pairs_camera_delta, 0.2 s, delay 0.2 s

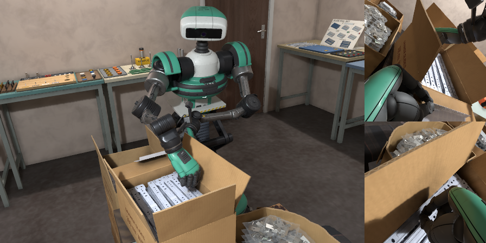R 19 203 1000, -6 79 61, 76 43 -49, 0, tips 19 57 117, 19 64 126, 7 44 73, -10 41 66, -22 39 60. L -40 110 1157, -79 46 -41, -59 -39 70, 0, tips 17 -43 124, 18 -52 126, 7 -45 63, -10 -43 56, -22 -42 51. Base. Camera 1483, -5 -92 -40

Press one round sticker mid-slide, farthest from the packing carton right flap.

R: grip=+1 thumb thumb_x=+1 thumb_y=+4 thumb_z=-3 index index_x=+1 index_y=-3 index_z=-1 middle middle_x=+0 middle_y=+0 middle_z=+0 ring ring_x=+0 ring_y=+0 ring_z=+0 little little_x=+0 little_y=+0 little_z=+0 | L: position x=+0 y=+0 z=+0 rotation rx=+0.0 ry=-0.1 rz=-0.1 thumb thumb_x=+5 thumb_y=-19 thumb_z=-8 index index_x=+1 index_y=+18 index_z=-8 middle middle_x=+0 middle_y=+0 middle_z=+0 ring ring_x=+0 ring_y=+1 ring_z=+1 little little_x=+1 little_y=+0 little_z=+1 | base forward=+0 left=+0 turn_left=+0.0
